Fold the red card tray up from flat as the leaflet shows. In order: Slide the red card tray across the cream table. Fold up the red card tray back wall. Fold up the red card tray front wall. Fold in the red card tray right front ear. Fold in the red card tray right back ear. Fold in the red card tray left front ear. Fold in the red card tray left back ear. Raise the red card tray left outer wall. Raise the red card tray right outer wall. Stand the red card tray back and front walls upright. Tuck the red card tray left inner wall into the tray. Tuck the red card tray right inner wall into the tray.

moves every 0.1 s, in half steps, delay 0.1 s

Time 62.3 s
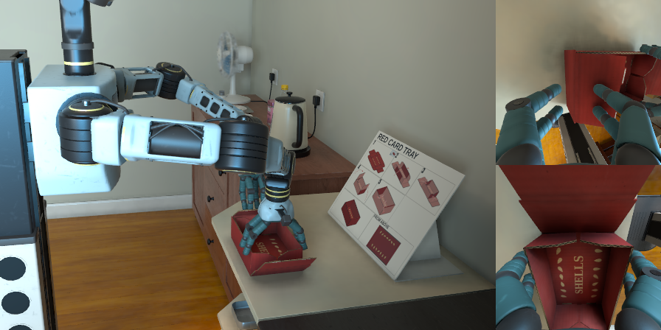C518 R520649546498600507403500477112t519426626i519574625m481574626r481427626e498565475 L509642590509593464522463410045t519530631i519468631m481469631r481531631e443565648

Lt500504500r500500501
hold
Rt500504502i500491504m500491504r500510504
Rt500501501i500497502m500497502r500503502
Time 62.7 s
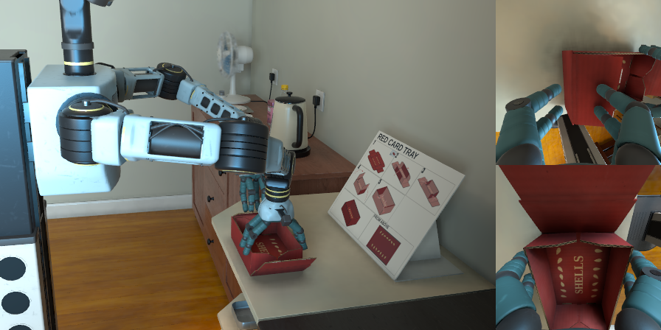C518 R520649546498600507403500477112t519426626i519574625m481574626r481427626e498565475 L509642589509593463522462410049t519534631i519468631m481469631r481532631e443565648

Rt500499499i500501499m500501499r500499499 Lt500499500
Rt500497498i500503498m500503498r500497498 Lt500498500
hold
hold
Lr500500499
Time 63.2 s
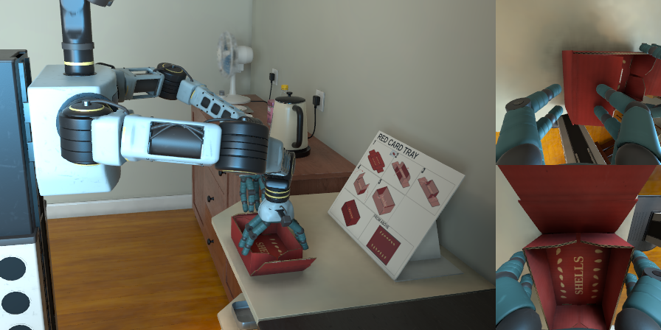C518 R520650546498600506403500477112t519423624i519578623m481577624r481424624e498566475 L509642589509593463522462410048t519533631i519468631m481469631r481532631e443565648

hold
L497502497
L500510492
L502520483503500500500
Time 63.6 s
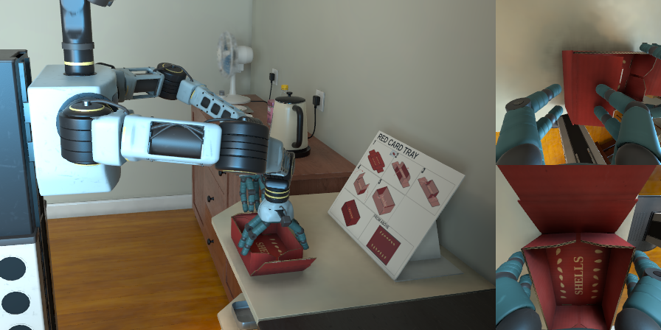C518 R520650546498600506403500477112t519423623i519578623m481577623r481423624e498566475 L509642589509593463522462410048t519532631i519468631m481469631r481532631e443565648

L503528479507500501500
L503528479511500502500
L503522481519500503500
L502516486520500505500
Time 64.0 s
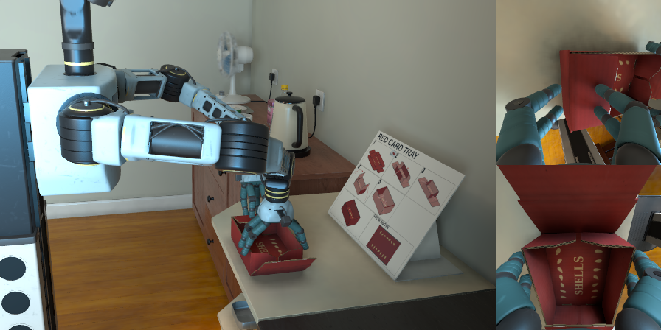C518 R520650546498600506403500477112t519423623i519578623m481577623r481423624e498566475 L510647586508594467522466409047t519532631i519468631m481469631r481532630e447566644

L501512487523500505500
Ri500499500 L500512492524500506500e537484463
L500516492524500506500
L500518494524500506500r500500501
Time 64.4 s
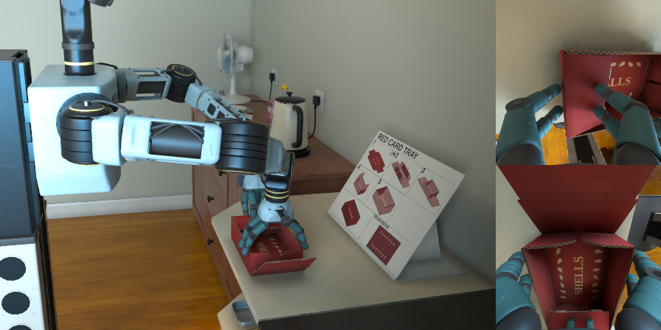C518 R520650546498600506403500477112t519423623i519578623m481577623r481423624e498566475 L510649585505598481523480405047t519532631i519468631m481469631r481532630e453564638

L498522493524500506500
L498522496523498505500
L498516496517500502500
Ri500499501
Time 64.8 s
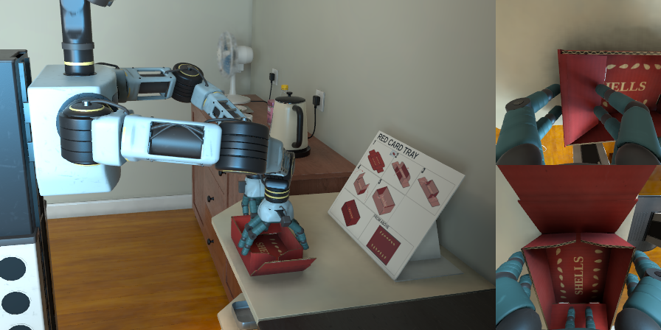C518 R520650546498600506403500477112t519423623i519578623m481577623r481423624e498566475 L510653584501600494524494403047t519532631i519468631m481469631r481532631e458563632

hold
hold
hold
hold
L499504501504500501500i500505500m500505500
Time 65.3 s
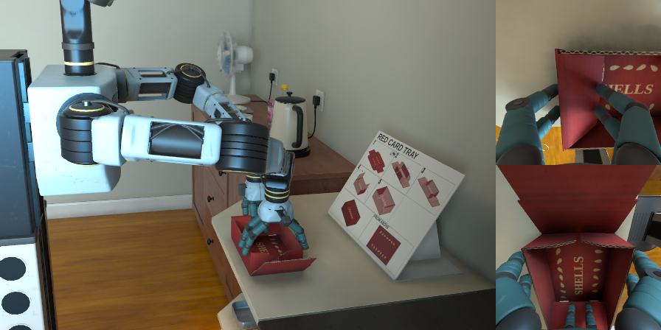C518 R520650546498600506403500477112t519423623i519578623m481577623r481423624e498566475 L510653584501600497524497403047t519532631i519468631m481469631r481532631e459563632

L497508503506500503500
L499510504506500503500
L497510506i500505500m500499500
L497508506i500505500m500499500
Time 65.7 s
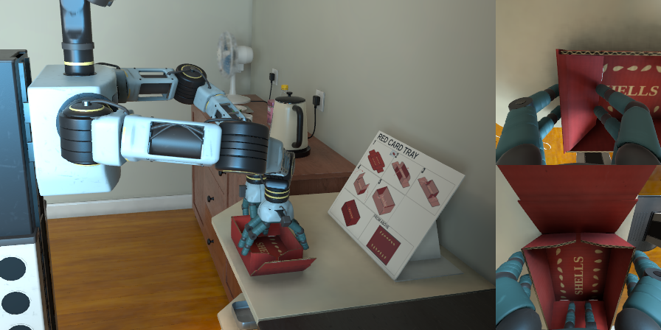C518 R520650546498600506403500477112t519423623i519578623m481577623r481423624e498566475 L510655585500600500524500403043t519532631i519473631m481472631r481532631e459564630

L497508506
L496508504t500495500i500506499m500507499r500492499
L496508504t500494499i500506498m500509498r500490498
L496508507t500493499i500506498m500509498r500490498
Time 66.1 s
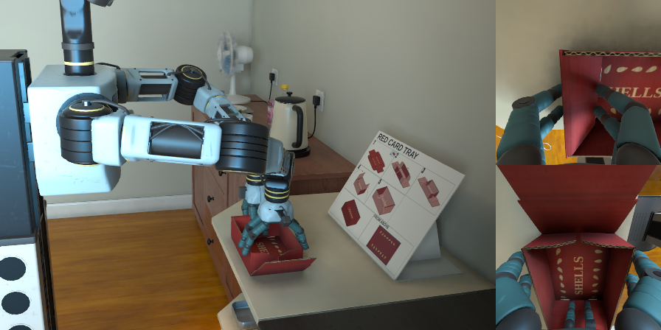C518 R520650546498600506403500477112t519423623i519578623m481577623r481423624e498566475 L510656586500600500524500403036t519529631i519477630m481476630r481529631e459564631

L496506507t500494499i500507499m500508499r500491499
L496502507t500494499i500508499m500507499r500491499
L496500507t500493499i500509498m500507499r500490498
L496500507t500493499i500510498m500508498r500488497
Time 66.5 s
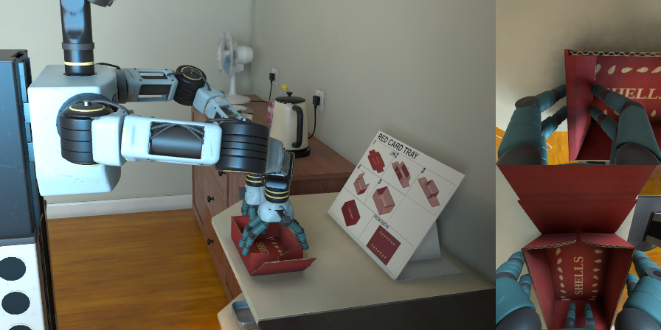C518 R520650546498600506403500477112t519423623i519578623m481577623r481423624e498566475 L510657587500600500524500403024t519523630i519483629m481482629r481523630e459565631

L496500507t500492499i500511498m500509498r500488497
L496498507t500492498i500511497m500510497r500487496
L495498509t500492498i500512496m500510497r500486496
Lt500491497i500513495m500511496r500485495
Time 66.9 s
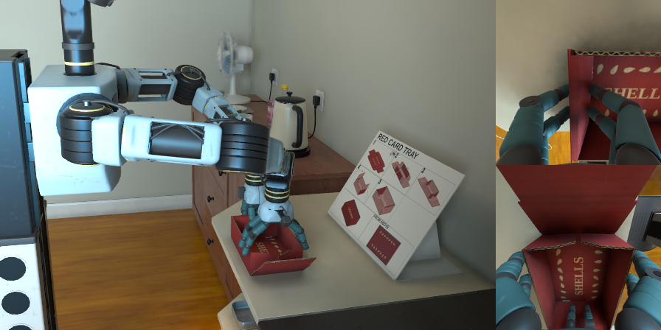C518 R520650546498600506403500477112t519423623i519578623m481577623r481423624e498566475 L509657589500600500524500403019t519521630i519486630m481485629r481521630e458565632

L497500503i500514494m500512495r500484494
L499504501t500490497i500515494m500513495r500483494
L499510499i500516493m500514494r500482493
Rt500501500 L499514499t500489497i500517493m500515494r500481493
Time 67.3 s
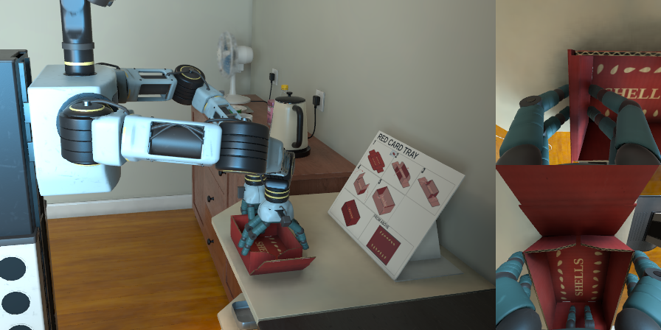C518 R520650546498600506403500477112t519422623i519578623m481577623r481423624e498566475 L509657589500600500524500403018t519520630i519486630m481486629r481520630e458565633

L499520499t500488496i500518492m500517493r500480492
Rr500501500 Li500519491m500518492r500479492
Lt500487495i500521490m500519491r500478491
Ri500501500 Lt500486495i500522489m500520490r500477490
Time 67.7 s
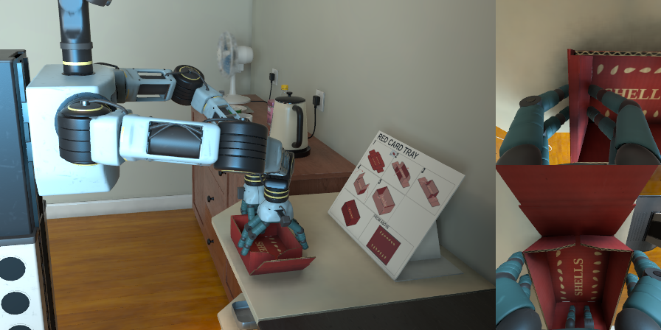C518 R520650546499600506403500477112t519423623i519578623m481577623r481423624e498566476 L509657589500600500524500403015t519518629i519487629m481486629r481518629e458565632

Ri500501500 Li500522489m500521490r500477490
Ri500499500 Lt500489496i500522489m500521490r500479491
Ri500499500m500499500r500501501 L498512496t500492497r500483492
Li500519490m500518491r500482491
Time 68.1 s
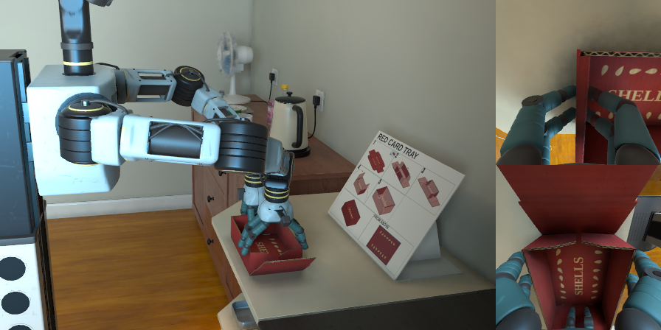C518 R520650546499600506403500477112t519423623i519579623m481578623r481423624e498566475 L509658590500600500524500403003t519512627i519492627m481492626r481511627e458566632

Rt500501501i500499501 Lt500491496i500520489m500519490r500480490
Lt500490495i500521488m500520489r500479489
Ri500498501m500499501 Lt500489495i500522487
Rm500498501 Li500523487m500522488r500477488
Lt500488495i500524486m500523487r500477487
Rm500498501 Lt500487494i500525485m500523486r500476486
Rr500502501 Li500525484m500524485r500475485
Lt500486493i500526483m500525484r500474484
Lt500485493i500527482m500526484r500473484
Lm500526483r500472483
R499498499t500493497i500505498m500506498r500493496 Lt500489495i500522487m500521488r500478488
R500488500t500490495i500508496m500509496r500490494 Lt500496499i500508497m500507497r500492497
R500476500t500491495i500509495m500509495r500489494 Lt500501500i500499500m500499500r500501500
R501462499t500496497i500505497r500494496 Lt500503500i500497500m500497500r500503500
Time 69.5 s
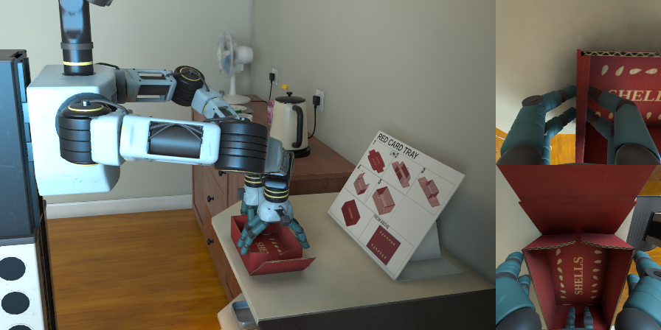C518 R520649546499600506403500477112t519416620i519583621m481583621r481417621e498565475 L509658590500600500524500403004t519512627i519492627m481491626r481511627e458566632

R500454497 Lt500505500i500496500m500496500r500505500
R499464499 Lt500512503i500486503m500487503r500512503
Lt500512503i500482503m500483504r500513503
Lt500508503i500486503m500487504r500510503
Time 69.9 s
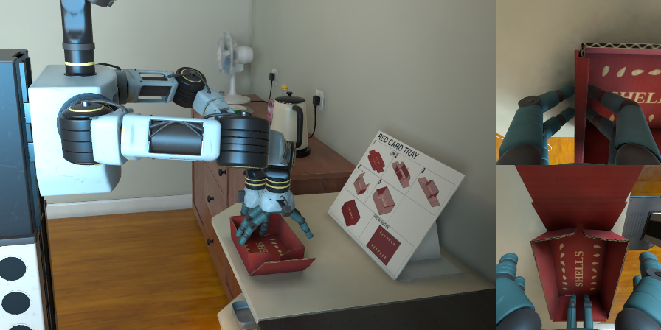C518 R520642546499600507403500477112t519414619i519586619m481586619r481414619e498562474 L509660589500600500524500403021t519521629i519483628m481483628r481519628e458566632

Lt500504502i500493502
hold
hold
hold
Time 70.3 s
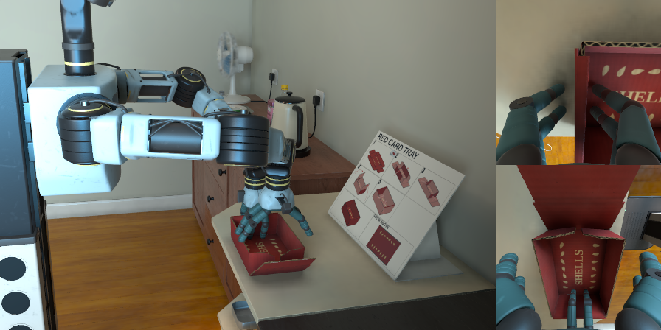C518 R520642546498600506403500477112t519414619i519586619m481586619r481415619e498562474 L509660589500600500524500403037t519527631i519473631m481473631r481526631e458566632

R496498499 L497500500t500501500
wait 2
L497500500m500499500
hold
Lr500501500
hold
R499484499t500512508i500488508m500488508r500512508
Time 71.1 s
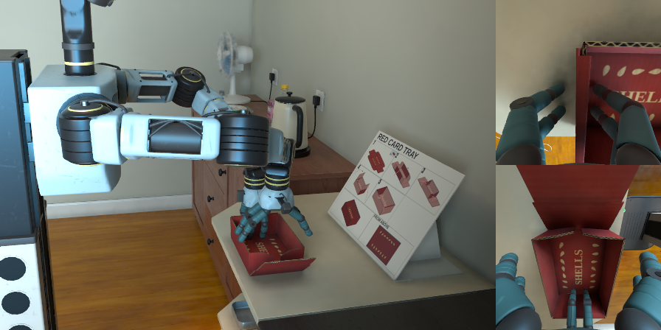C518 R520642546498600506403500477112t519414619i519586619m481586619r481415619e498562474 L509660589500600500524500403038t519528631i519473631m481473631r481527631e458566632

R498458496501498499500
R500442489503486497500t500511507i500489507m500489507r500511507
R503446476505466494500t500512507i500490506m500490506r500512507
R506464464508450494500t500514505i500485506m500486506r500514506
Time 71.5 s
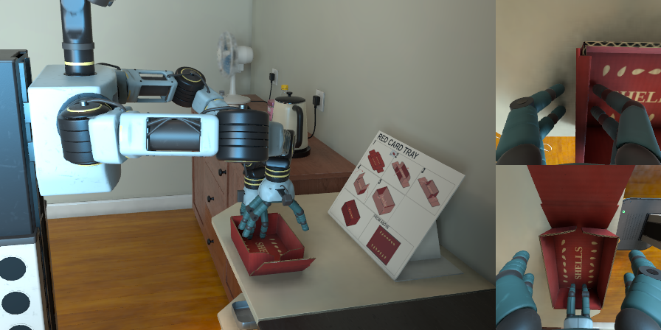C518 R520634544500600508405502469112t519428628i519574627m481574627r481427627e498558470 L509660589500600500524500403038t519527631i519473631m481473631r481527631e458566632

R508482459510442492500t500513503i500486504m500486504r500513504
R509492457511440491500t500511501i500488503m500488503r500512502
R509498457509440490500t500512500i500486501m500487501r500513500
R508498459509440490500t500512500i500487500m500487500r500512500e487502452
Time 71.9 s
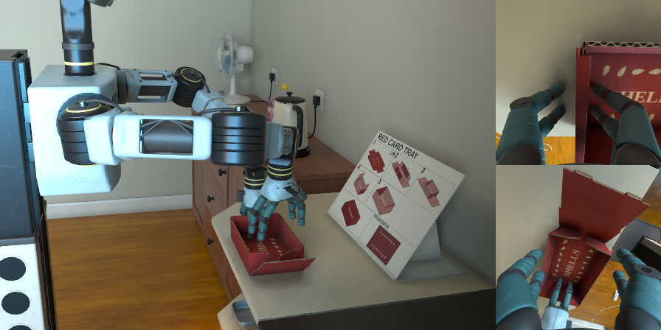C518 R522632537501599514422510438098t519444631i519559631m481559631r481442631e496558460 L509660589500600500524500403038t519527631i519473631m481473631r481527631e458566632

R507498460509440490500t500511500i500489500m500488500r500511500e485504454
R508498459509440490500t500512500i500489500m500489500r500511500e484506455
R508500459509440490500t500512500i500489500m500488500r500511500e483506457
R509498457508440491500t500512500i500489500m500488500r500511500
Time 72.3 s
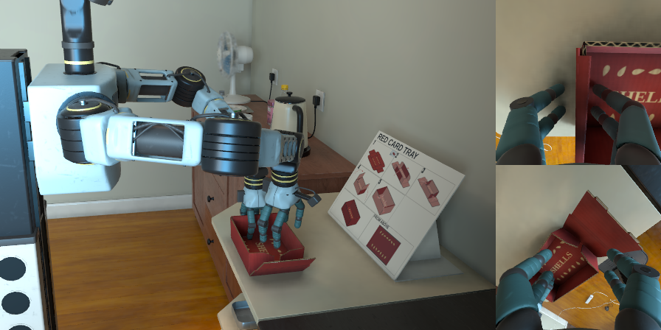C518 R524632530501598521451518415069t519459631i519545631m481545631r481456631e493559451 L509660589500600500524500403038t519527631i519473631m481473631r481527631e458566632

R508498459508440491500t500506500i500489500m500488500r500511500
R508498459511440491500t500505500i500490500m500490500r500510500
R508500459511440491500t500503500i500495500m500495500r500505500
R509502451511440491500t500501500i500499500m500499500r500501500
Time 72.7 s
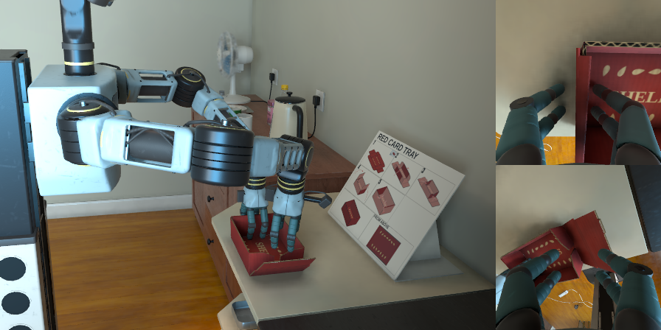C518 R526632523497596526486526404051t519467631i519534631m481533631r481467631e489560444 L509660589500600500524500403038t519527631i519473631m481473631r481527631e458566632

R512504443511442491500t500506499i500492499m500492499r500508499
R514506431514448491500t500501500i500499500m500499500r500501500
R518514419514462494500t500505499i500492499m500493499r500508499
R519524417511476497500t500498500i500501500m500502500r500499500
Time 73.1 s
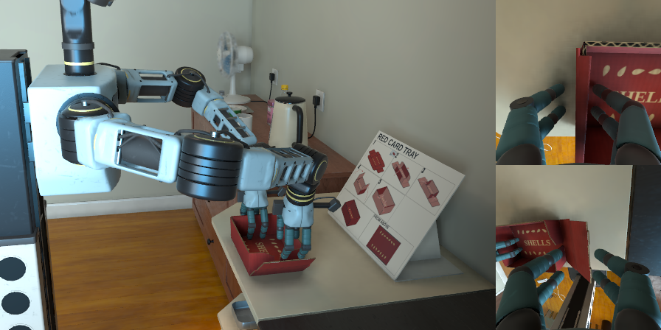C518 R528633512493594532517533407044t519470631i519530631m481530631r481470631e484563436 L509660589500600500524500403038t519527631i519473631m481473631r481527631e458566632

R515536427508488500500
R511546450507496501500r500497500 L499504501
R505554477 L499510501t500500501
R499558499 L497514503
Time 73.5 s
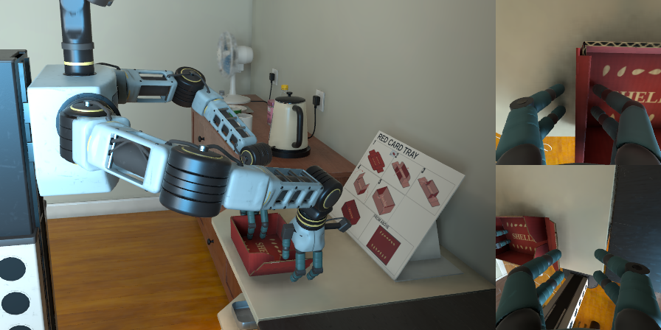C518 R531640501491592537522538410046t519468631i519531631m481531631r481469631e481567433 L509660589500600500524499403038t518527631i519473631m481473631r481527631e458566632

R496560510 Lr500500501
R496548510e512514516
R498530509e509504511 Lr500501501
hold
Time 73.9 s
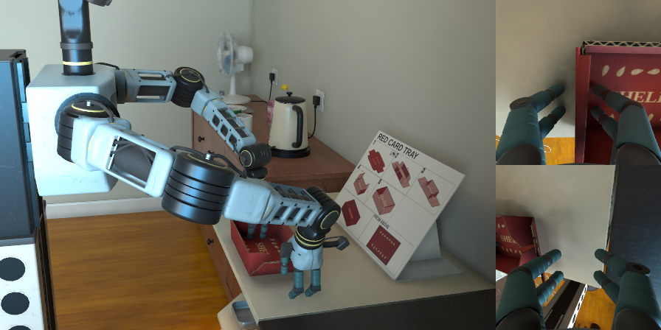C518 R530649503491593537522538410046t519468631i519531631m481531631r481469631e483569435 L509660589501600499524498403037t518527631i519473631m481473631r481527631e458567632

Lt501502501
hold
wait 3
R502498504
hold
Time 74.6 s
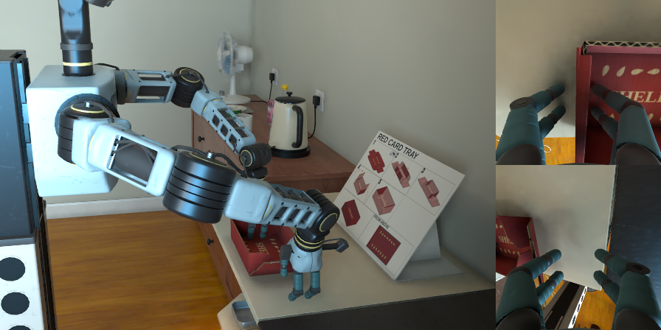C518 R530649503491593537522538410046t519468631i519531631m481531631r481469631e483569435 L509660589501600498524498403037t519527631i519473631m481473631r481527631e458567633

hold
Lt500502500
hold
Lt500503500
R499498504 L497512503504500501500r500501501
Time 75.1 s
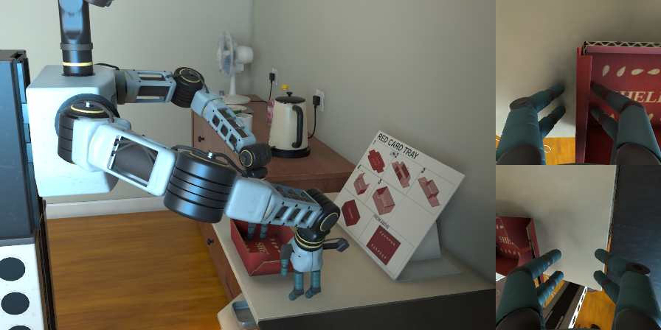C518 R531649503491593537522538410046t519468631i519531631m481531631r481469631e483569435 L509660589501600498524498403038t518527631i519473631m481473631r481527631e458567633

R494488522
R486478542 Lt501502501
R483470557
R481468562500502500500t500500501
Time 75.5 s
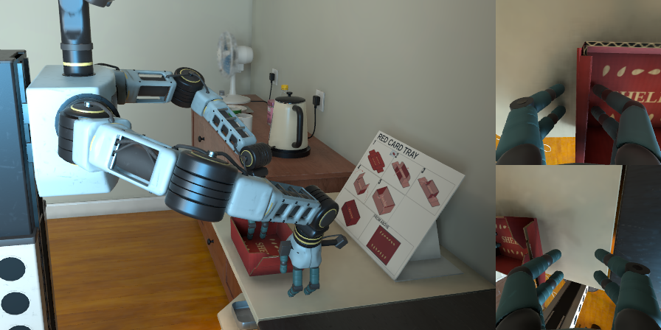C518 R529647507491593537522538410046t519468631i519531631m481531631r481469631e484568437 L509660589500600499524499403038t519527631i519473631m481473631r481527631e458567632

R483470563 Lr500501502
R482474565 Lt500502501
R483478566
R483484569
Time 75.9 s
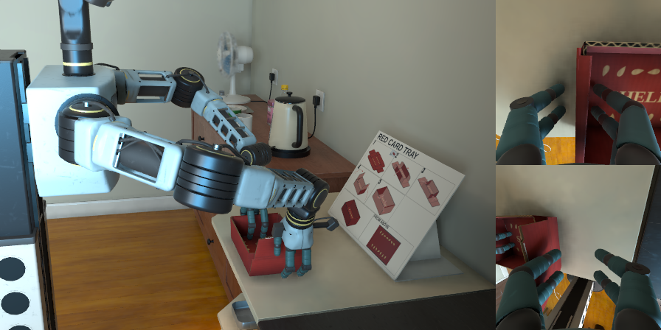C518 R526642518491593537521538410046t519468632i519531631m481531631r481469631e487567441 L509660589500600499524498403039t519528631i519473631m481473631r481527631e458567632

R483490569t500500499
R483494569
R486498563
R487504556 Lt499501500
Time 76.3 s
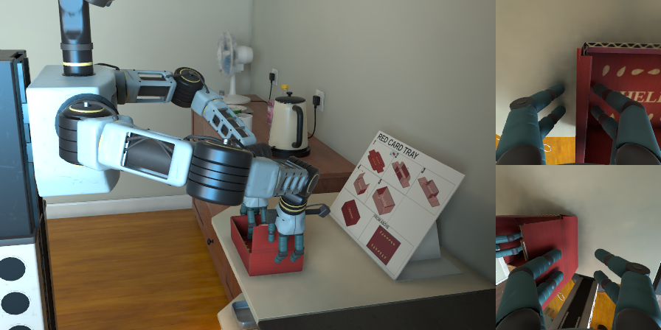C518 R523640530491593537521538410045t519470631i519531631m481531631r481470631e491567448 L509660589500600498524498403039t519528631i519473631m481473631r481527631e458567632

R489512547 Lr500502501
R489520542t500497501r500497501
R492528536499500499500r500496501 L497514503
R493532529494500497500t500497501r500496501
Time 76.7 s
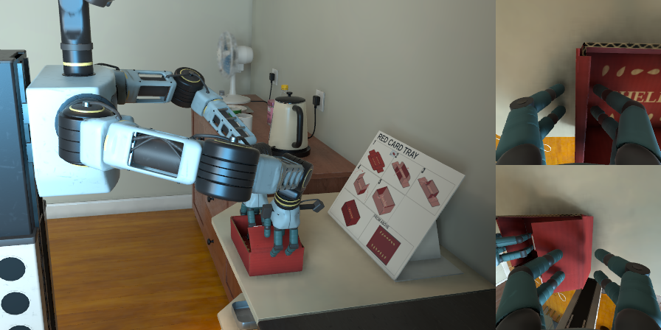C518 R522642538491593537521538410045t519470631i519531631m481531631r481471631e494568453 L509660589500600498524498403039t518528631i519473631m481473631r481527631e458567632

R495530523487500496500e515500543
R497524519480500495500r500496500e515488546 Lt500500501
R496518516476500494500t500501500
R496516513474500493500r500498500
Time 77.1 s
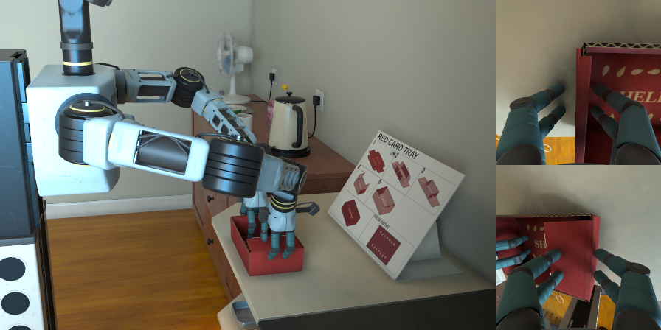C518 R521647541493595529522530407047t519468631i519531631m481531631r481467631e496568461 L509660589500600498524498403039t518528631i519473631m481473631r481527631e458567632

R496518510473500494500r500501500
R498522509473500494500r500502500 Lr500503501
R499526507473500494500m500499500
R499526507474500493500 Lt500499500
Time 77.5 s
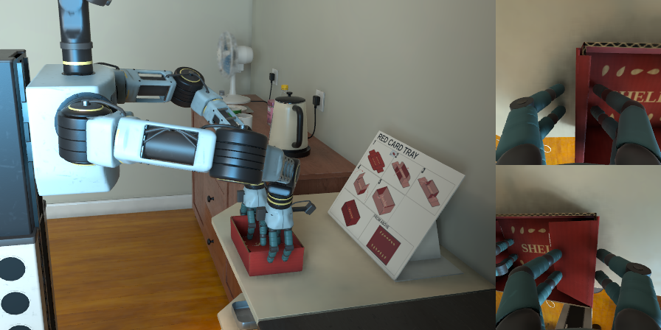C518 R520651542497599514523514404047t519469631i519532631m481533631r481467631e498567470 L509660589501600498524498403039t518528632i519473631m481473631r481527631e458567632

R499520504t500499499m500498500r500501500
R500512503491500498500i500498500
Rm500497500
Ri500497500r500501500
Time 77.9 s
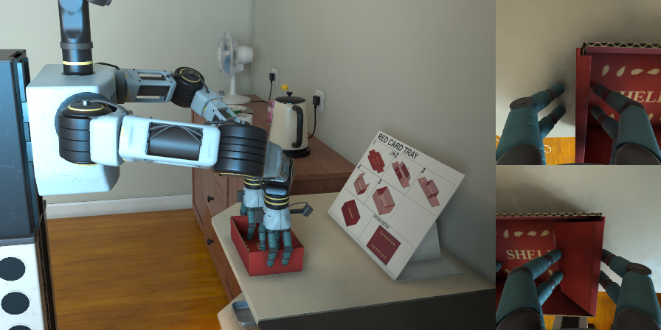C518 R521653543499600504523504403048t519469630i519533631m481533631r481468631e498567475 L509660589501600498524498403039t518528631i519473631m481473631r481527631e458567632

R499502501t500500501 Lt500499500
R499502501497500500500t500504500i500492499m500492499r500508499
R500506500496500499500t500516496i500475493m500475493r500525493 Lr500504501
R500510497493500499500t500526491i500460483m500460483r500539483
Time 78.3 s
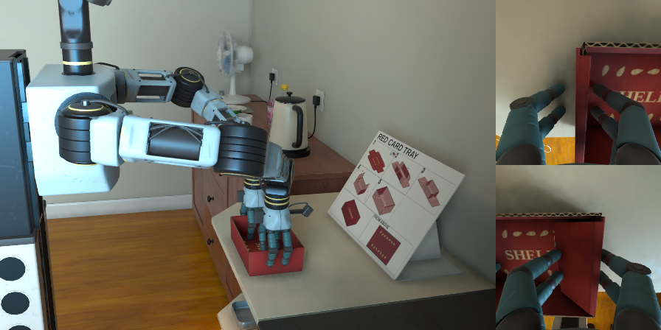C518 R521653543499600503523503403046t519470631i519532631m481532631r481470631e498567475 L509660589501600498524498403038t518528631i519473631m481473631r481527631e458567632

R500512497t500526490i500457479m500457479r500539481
R499510499497500500500t500518493i500463481m500463481r500530483
R498510496t500516495i500467482m500466482r500529484 Lr500507501
R500512494t500516494 Lt501503500r500507501
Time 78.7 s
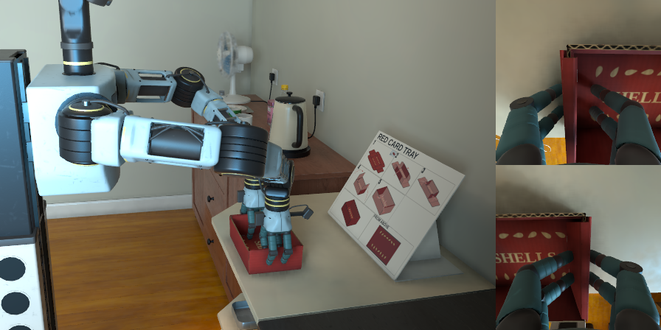C518 R521655542500600500522500403013t519487625i519516628m481517628r481488626e498567476 L509660589501600499524499403036t518525631i519473631m481473631r481525630e458567632

R500514492 Lt501503501r500507502
R500516489i500467481m500467481r500529483 Lr500507502
R502516486 Lt500503501
R502518483
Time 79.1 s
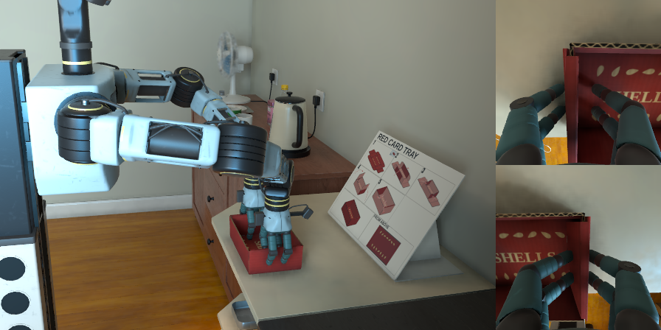C518 R521655541500600501523501403012t519487626i519516628m481516628r481487627e498567475 L509660589501600499524498403037t519526631i519473631m481473631r481529631e458567632

R502518480
R503518479 Lt499503501r500502502
R503518479
Lr500500501
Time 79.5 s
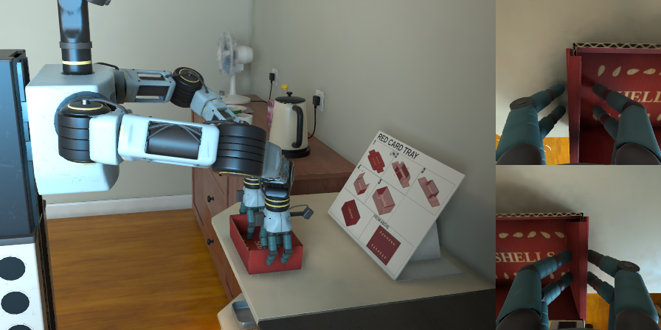C518 R521655541500600501523501403012t519486627i519515628m481515628r481486627e498567474 L509660590501600498524498403039t519528631i519473631m481473631r481531631e458567632

hold
Lt500497499i500504499m500504499r500495499
Lt500492498i500509498m500509498r500489498
Lt500489497i500514496m500514496r500484496
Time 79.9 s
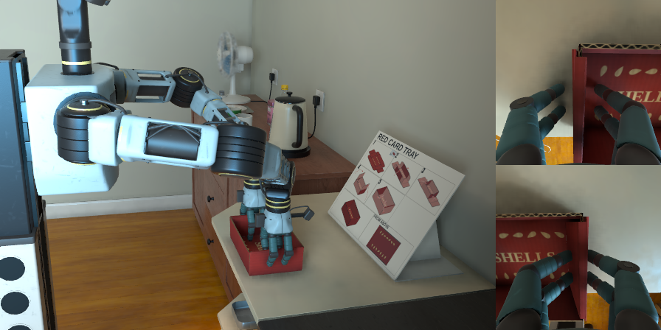C518 R521655539500600501523501403012t519486627i519515628m481515628r481486627e498567474 L509660589501600498524498403038t518528631i519474631m481474631r481531631e458567632

R501522490 Li500511497m500511497r500485497
R501528490 Lt500497500i500503500m500503500r500491499
R501534490 Lt500502502i500496502m500497502r500498501
R501538490 Lt500504502i500493502m500494502r500503502
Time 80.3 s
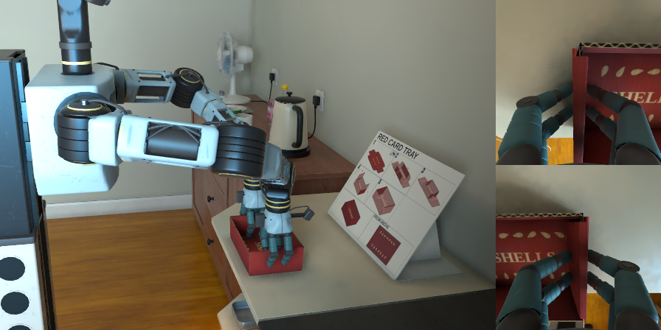C518 R521655539500600501523501403012t519486627i519515628m481515628r481487627e498567474 L509660589501600499524499403018t518519628i519485628m481484628r481518628e458567632

R501540490 Lt500505502i500493502m500494502r500505502
Lt500505502m500494501r500505502
Li500496501r500506502
Lt500505501i500497500m500497500
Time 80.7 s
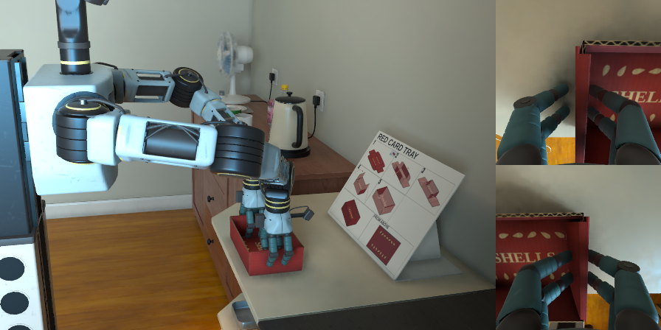C518 R521655539501600501523501403012t519487626i519515628m481515628r481487627e498568474 L508660590501600499524499403026t518521630i519478631m481478630r481519629e458567632

Lt500505501m500497500
Li500498500r500506501
Lt500505501
hold
Li500499500r500506502
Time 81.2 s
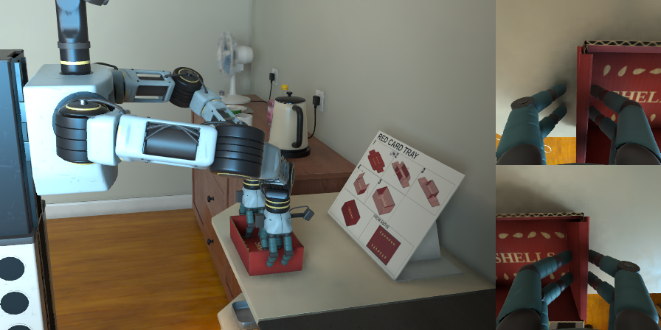C518 R521655539501600501523501403012t519487626i519515628m481515628r481487627e498568474 L508660590501600499524499403031t518522629i519474631m481474630r481520629e458567632

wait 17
R501528490
R501518490
R501510490
R501504490
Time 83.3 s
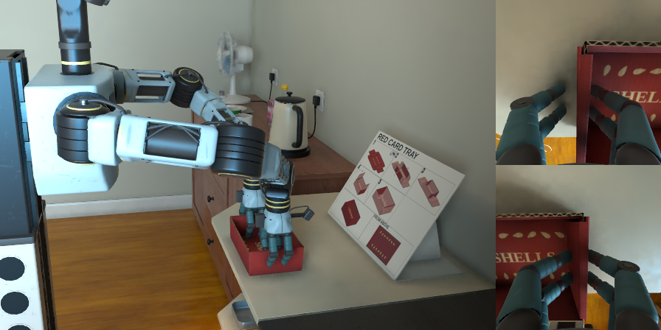C518 R521655539500600501523501403012t519486627i519515628m481515628r481487627e498567474 L508660590501600499524499403031t518522629i519474631m481474630r481520629e458567632

R501502490
R501500490
hold
hold
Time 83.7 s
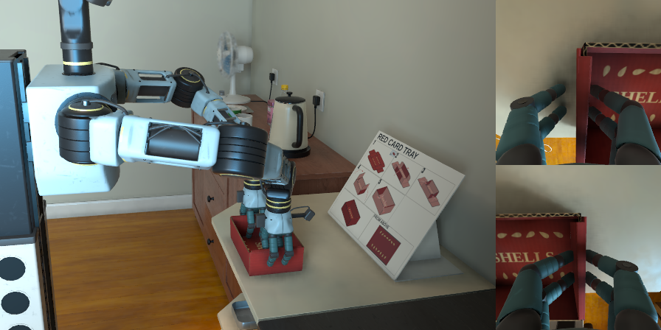C518 R522655538500600500522500403003t519491625i519510627m481511627r481492626e498567473 L509660589501600499524499403032t518523629i519474631m481474630r481521629e458567632

Rt500512494i500473482r500524485
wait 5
R499500499
hold
hold
R499504499
R499510499
